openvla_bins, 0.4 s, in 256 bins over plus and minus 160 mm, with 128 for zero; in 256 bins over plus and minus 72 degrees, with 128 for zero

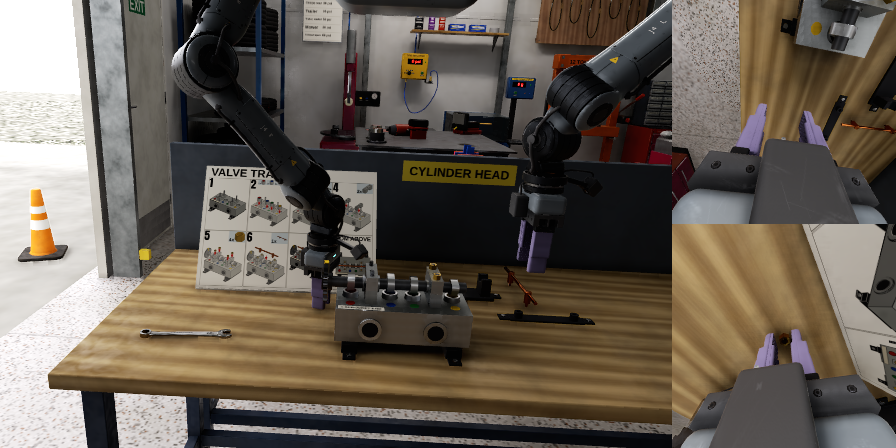R -32 168 1117, -4 96 28, 32 -26 91, 22. L 338 62 881, -4 96 29, 5 -28 96, 46. Base. Camera 495, 4 -96 -28

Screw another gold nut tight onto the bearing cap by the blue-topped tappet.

128 129 129 128 128 128 0 128 128 128 128 128 128 125 128 128 128
